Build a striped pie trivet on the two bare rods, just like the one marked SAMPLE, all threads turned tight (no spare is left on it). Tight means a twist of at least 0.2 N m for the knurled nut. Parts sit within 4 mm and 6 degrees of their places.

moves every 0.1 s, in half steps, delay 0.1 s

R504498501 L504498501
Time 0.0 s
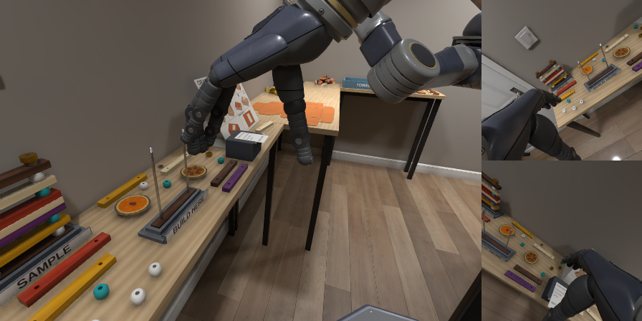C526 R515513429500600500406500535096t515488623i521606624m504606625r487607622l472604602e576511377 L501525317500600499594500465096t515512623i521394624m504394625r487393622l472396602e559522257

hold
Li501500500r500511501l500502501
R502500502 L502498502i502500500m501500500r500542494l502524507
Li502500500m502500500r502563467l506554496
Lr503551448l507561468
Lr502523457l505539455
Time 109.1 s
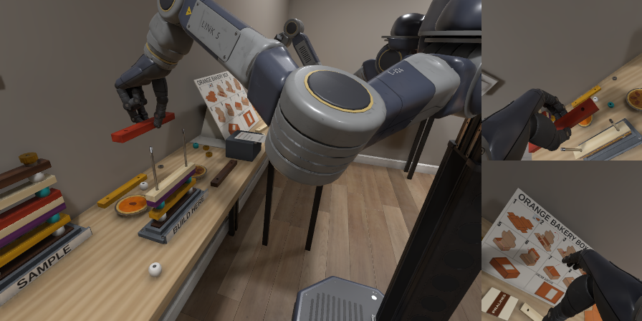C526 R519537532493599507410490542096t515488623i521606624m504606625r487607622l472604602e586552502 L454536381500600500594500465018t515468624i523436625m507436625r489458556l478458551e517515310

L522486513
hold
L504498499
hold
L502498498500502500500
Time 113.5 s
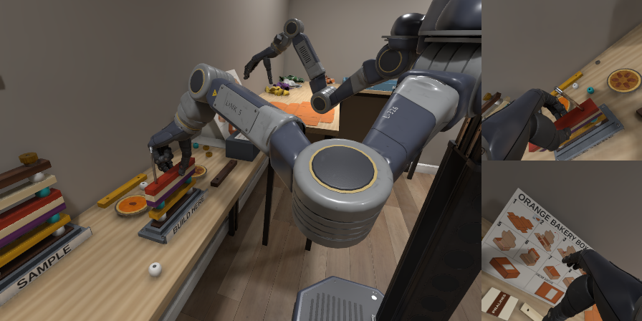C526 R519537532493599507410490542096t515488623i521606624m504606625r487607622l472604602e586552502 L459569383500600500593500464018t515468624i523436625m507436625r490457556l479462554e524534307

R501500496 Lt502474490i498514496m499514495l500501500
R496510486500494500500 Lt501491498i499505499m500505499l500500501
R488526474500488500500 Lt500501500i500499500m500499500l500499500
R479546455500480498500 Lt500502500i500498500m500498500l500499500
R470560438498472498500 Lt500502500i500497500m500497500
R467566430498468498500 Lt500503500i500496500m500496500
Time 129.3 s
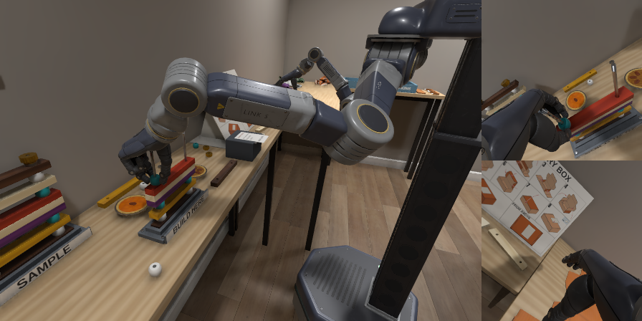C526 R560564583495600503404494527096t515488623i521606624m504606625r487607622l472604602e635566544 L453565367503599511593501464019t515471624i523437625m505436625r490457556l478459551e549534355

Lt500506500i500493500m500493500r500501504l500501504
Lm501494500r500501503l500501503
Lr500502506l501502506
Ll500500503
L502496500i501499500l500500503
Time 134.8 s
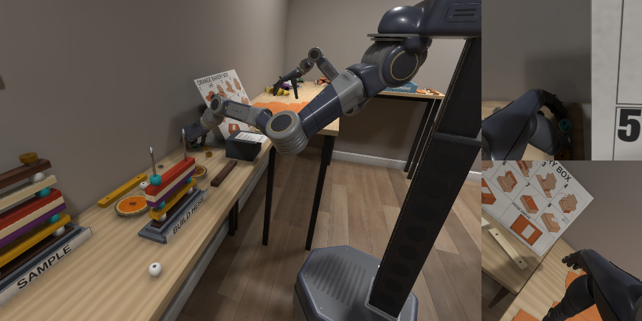C526 R560564583495600503404494527096t515488623i521606624m504606625r487607622l472604602e636566544 L454595487497590544600500507033t515477624i524429625m506429625r490460566l478461560e530552402

Lt500493500i500508500m500508500
Lt501498500i499501500m500501500
Lt501491498i499504499m500504498r500500498l501499498
Lt502483496i499508498m500508497r500500497
Lt502478493i499511497m500511496r500500497l501499497
Lt501484495i499509498r500500497
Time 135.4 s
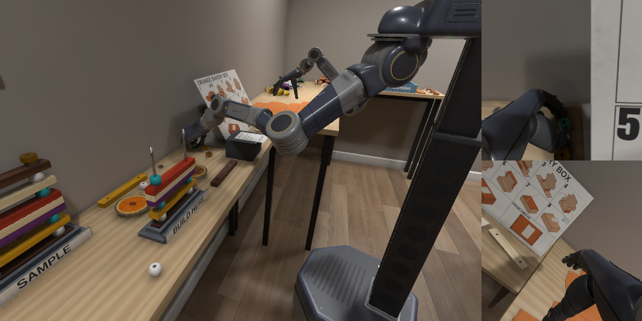C526 R560564583495600503404494527096t515488623i521606624m504606625r487607622l472604602e636566544 L454595487497590544600500507017t516467623i523435625m506435624r490460564l479460558e530552402

L501488496t501484495i499510498m499509498r500500497l501500498e493490495
L500472488r500500497l500500498
L499454468500502500500t501483494m499509497r500500497l500500498
L499440439500508500500t501481494i498511497m500510497l500500498
L498432417500512500500m500510496r500499497l500499498
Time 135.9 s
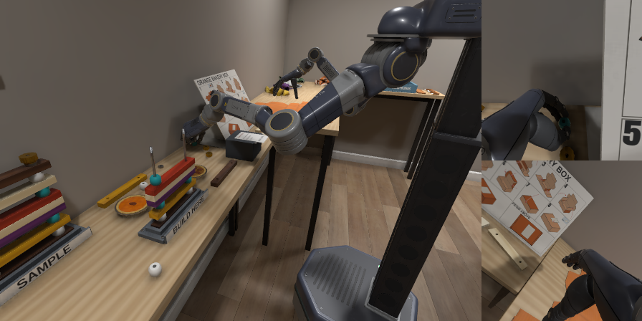C526 R560564584495600503404494527096t515488623i521606624m504606625r487607622l472604602e636566544 L454589482498590543600500506015t516467623i524436625m505436625r490460560l479460554e529550396

L496434410500516500500e512476429
L498440407502518500500t502481493r500499498l500499498e514476433
L498442405500520500500e517476439
L498442407500520500500e516476445
L498442407500518500500r500499499l500499499e515474451
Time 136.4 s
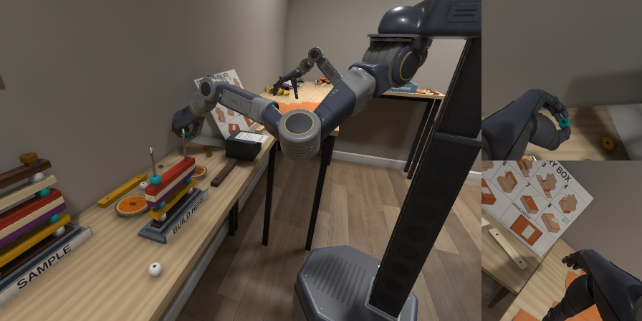C526 R560564583495600503404494527096t515488623i521606624m504606625r487607622l472604602e636566544 L453572457504590543600500490015t515467623i524437625m506436625r490459557l478459552e534544378

L500442405500518500500
L500442405500520500500
L502442407500520500500
L504442408500518500500
L506442408500518500500
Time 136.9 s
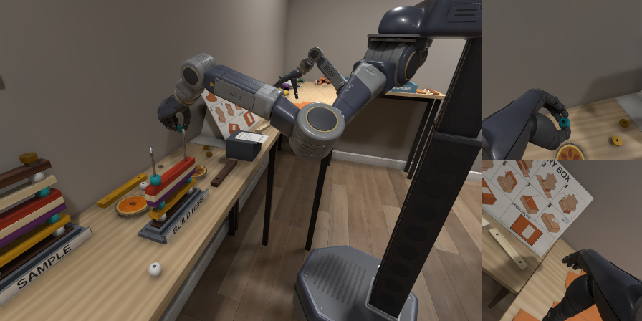C526 R560564583495600503404494527096t515488623i521606624m504606625r487607622l472604602e636566544 L452557432512590542596500473015t516467623i524437625m506436625r490458556l478458551e537537368

L508442408500518500500e502460475
L512444407500520500500e501456478
L516448405500520500500e501458482
L520454406500518500500e502462484
L525464411500516500500e504468485
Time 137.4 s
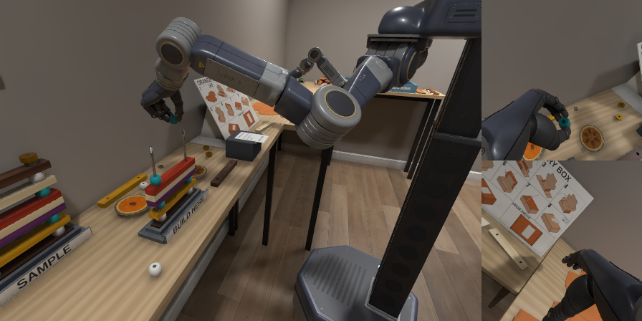C526 R560564583495600503404494527096t515488623i521606624m504606625r487607622l472604602e636566544 L455542406519590540590500457015t516467623i524437625m506436625r490458556l478458551e539527361

L524476430498514500500e502474490
L519488453498510500500e503484493
L514496476e503494495
L509498491
hold
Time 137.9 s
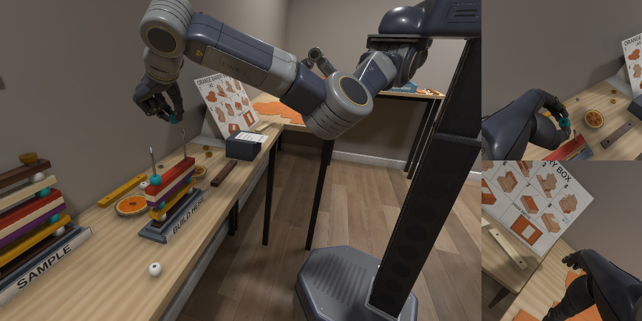C526 R560564583495600503404494527096t515488623i521606624m504606625r487607622l472604602e636566544 L460538391522590538586500449015t516467623i524437625m506436625r490458556l478458551e540524359

hold
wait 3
L505498503
hold
hold
hold
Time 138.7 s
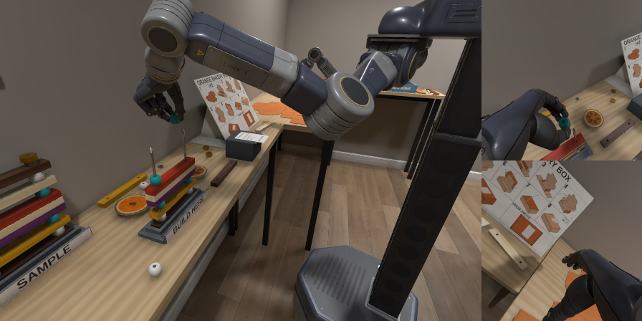C526 R560564583495600503404494527096t515488623i521606624m504606625r487607622l472604602e636566544 L460538392522590537586500449015t516467623i524437625m506436625r490458556l478458551e540524359

L511500506498500502500
L518504511495500505500
L520506511491500507500
L518506511491500507500
L513508508495500505500
